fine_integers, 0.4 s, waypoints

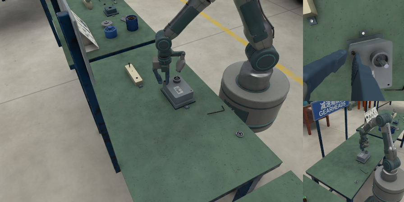R 359 -324 903, -2 1 -100, -67 74 2, 17. Base. Camera 1029 326 1717, -46 -53 -72, -71 70 -6
35892,-32385,90314,11200,-29219,-273,1728,0,0,0

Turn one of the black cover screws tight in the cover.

34010,-34625,90383,11274,-29320,3,1728,51,-35,3
